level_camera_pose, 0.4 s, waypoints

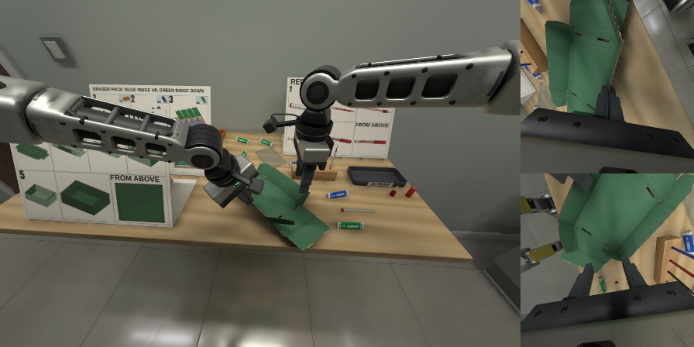R 102 287 318, 0 100 0, 1 0 100, 50. L -34 349 309, 30 92 25, -71 39 -59, 1. Base. Head 0 40. Camera 412, 0 64 77, 100 0 0
R526572330500600500501500600050 L492587327530592525429539441001 B500500500 E500500

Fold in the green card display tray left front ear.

R527572328500600500501500600010 L490587321529592527432539438000
